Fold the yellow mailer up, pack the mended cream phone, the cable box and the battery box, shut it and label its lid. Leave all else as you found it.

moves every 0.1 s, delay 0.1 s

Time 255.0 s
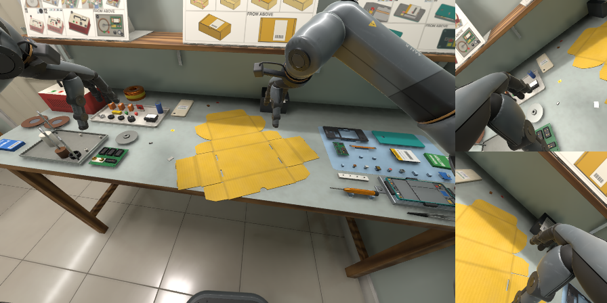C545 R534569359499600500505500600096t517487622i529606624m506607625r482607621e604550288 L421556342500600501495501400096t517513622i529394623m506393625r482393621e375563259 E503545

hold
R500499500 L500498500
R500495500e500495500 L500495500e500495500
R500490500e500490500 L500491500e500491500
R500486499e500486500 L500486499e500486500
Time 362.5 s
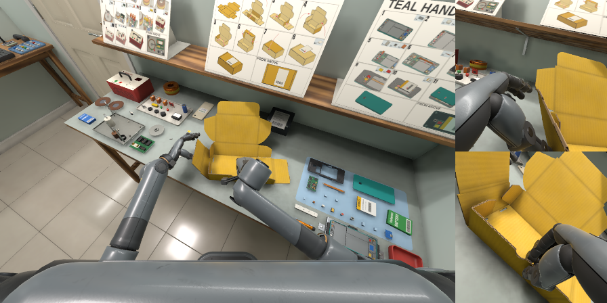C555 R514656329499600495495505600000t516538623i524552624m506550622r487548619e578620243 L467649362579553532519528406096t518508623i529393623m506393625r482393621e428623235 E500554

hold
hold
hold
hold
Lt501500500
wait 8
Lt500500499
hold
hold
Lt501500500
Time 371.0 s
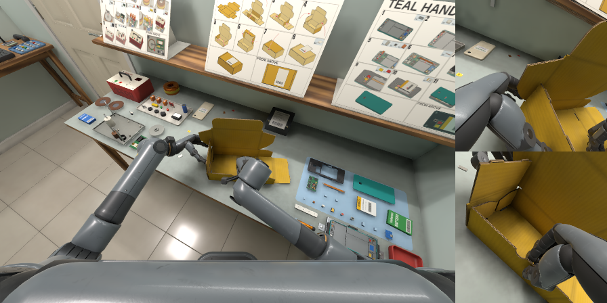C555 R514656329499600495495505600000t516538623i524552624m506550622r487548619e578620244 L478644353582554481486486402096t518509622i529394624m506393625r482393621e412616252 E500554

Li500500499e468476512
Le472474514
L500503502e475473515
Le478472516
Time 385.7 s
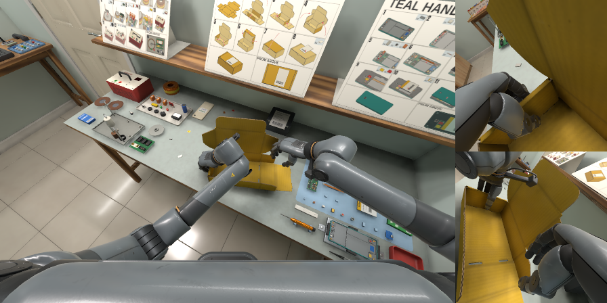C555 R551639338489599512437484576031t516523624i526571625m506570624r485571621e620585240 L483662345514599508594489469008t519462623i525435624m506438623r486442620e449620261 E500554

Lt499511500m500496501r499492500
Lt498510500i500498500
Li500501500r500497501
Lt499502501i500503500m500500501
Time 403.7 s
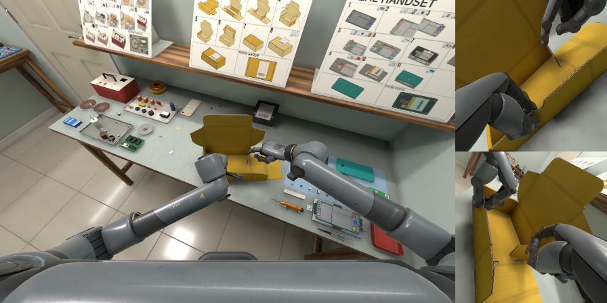C555 R537650346481597517427474564000t535578594i530612620m506540564r487538560e612596250 L494656333499600493487493401000t517464623i524450625m506452623r487454620e418616260 E500554

hold
Ri500499500
hold
hold
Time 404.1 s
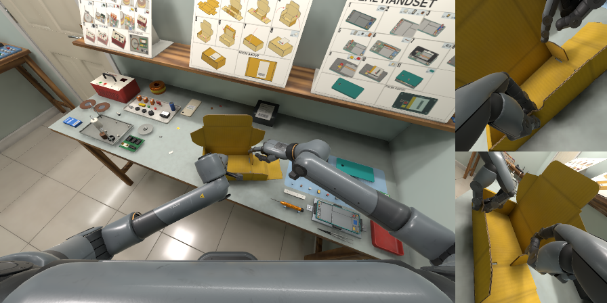C555 R537649345481597517427474564000t535578594i530610621m506540564r487538560e613595249 L494656333499600493487493401000t517464623i524450625m506452623r487454620e418616260 E500554

R501502503
R501502504
R501502504
hold
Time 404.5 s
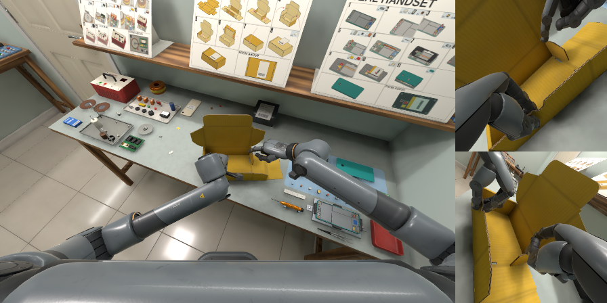C555 R538649346481597517427474564000t535578594i530610621m506540564r487538560e613595250 L494656333499600493487493401000t517464623i524450625m506452623r487454620e418616260 E500554

hold
R502501500500499500500
R512499486500494500500
R523498471500488500500
R529500462499485501500
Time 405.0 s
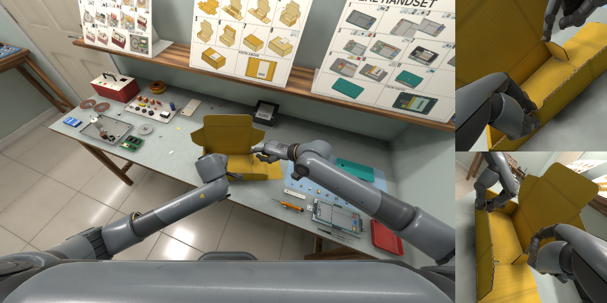C555 R540649343480597516425474561000t535578594i530610621m506540564r487538560e616591248 L494656333500600493487493401000t517464623i524450625m506452623r487454620e418616260 E500554

R530503459498484501500e521458484
R525508462499484500500
R518513470499486500500
R508522489499492501500
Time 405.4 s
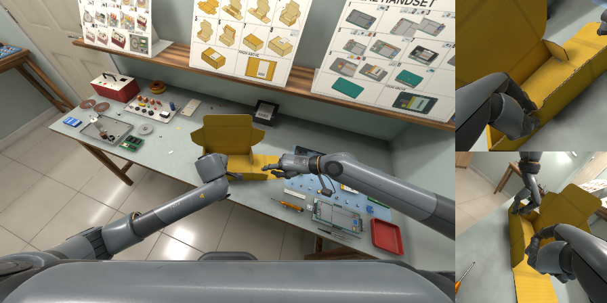C555 R551650325477597512413474542000t535578594i530610621m506540564r487538560e624574241 L494656333499600493487493401000t517464623i524450625m506452623r487454620e418616260 E500554

R499528509499497501500
R498520525
R499507534
R492501534
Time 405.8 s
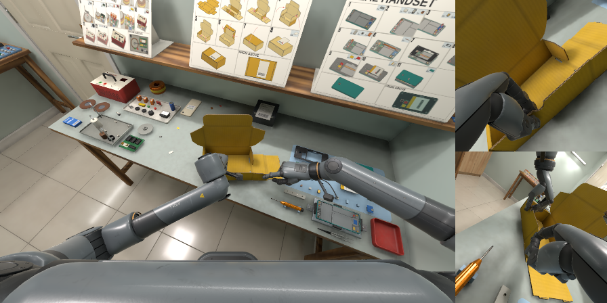C555 R552659326476596510410474536000t535578594i530610621m506540564r487538560e621582243 L494656333499600493487493401000t517464623i524450625m506452623r487454620e418616260 E500554

R482501529
R472501519e490508521
R467501508
R468501494i500501499
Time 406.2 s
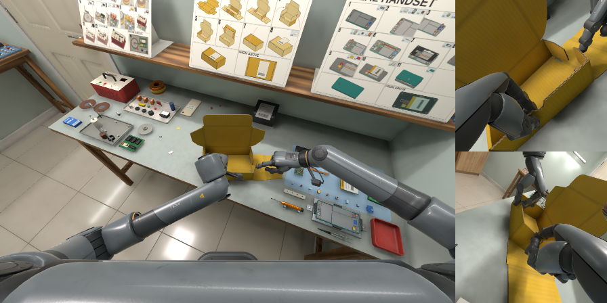C555 R545659337476597509410474536000t535578594i529609621m506540564r487538560e616587253 L494656333499600493487493401000t517464623i524450625m506452623r487454620e418616260 E500554

R472502484
R483502487
R494501495i500502499
R496503497499499500500
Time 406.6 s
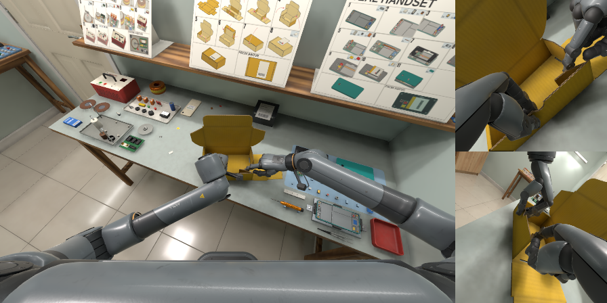C555 R534659334476597510410474536000t535577594i529609621m506540564r487538560e615589254 L494656333499600493487493401000t516464623i524450625m506452623r487454620e418616260 E500554

R497503499t501500500
hold
R498501500t502500500
R505494507
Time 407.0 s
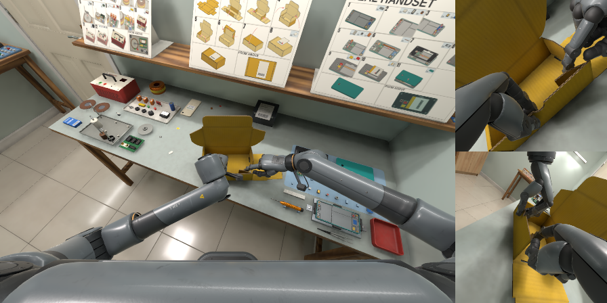C555 R534659333476596510411474536000t534577594i530610620m506540564r487538560e615589253 L494656332499600493487493401000t516464623i524451625m506452623r488454620e418616260 E500554

R513485513
R519477513499502500500
R521474509497504501500t499500500
R525481507494509501500i500499501
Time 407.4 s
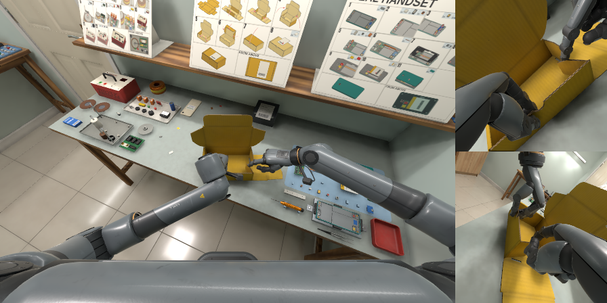C555 R539652336476597509411474537000t536577595i530611620m506540564r487538560e618585254 L494656333500600493487493401000t516464623i524451625m506452623r488454620e418616260 E500554

R529491508490513502500
R532496508489514503500
R533496509490515503500
R532496509490515503500
